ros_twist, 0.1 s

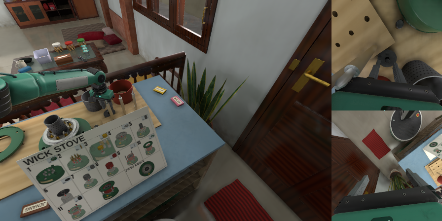R 389 -427 543, 0 0 -100, 0 100 0, 110. L 729 329 67, 1 0 -100, 25 97 0, 36. Base. Head 0 47. Camera 135 -1 679, 68 0 -73, 0 -100 0

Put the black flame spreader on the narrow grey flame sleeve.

right_twist: {linear: {x: 0.000, y: 0.000, z: 0.000}, angular: {x: 0.00, y: 0.00, z: 0.00}}
right_gripper: {position: 0.110}
left_twist: {linear: {x: 0.004, y: 0.002, z: -0.065}, angular: {x: 0.00, y: 0.00, z: 0.00}}
left_gripper: {position: 0.036}
cmd_vel: {linear: {x: 0.000, y: 0.000}, angular: {z: 0.00}}
head: {pan: 0.00, tilt: 0.00}
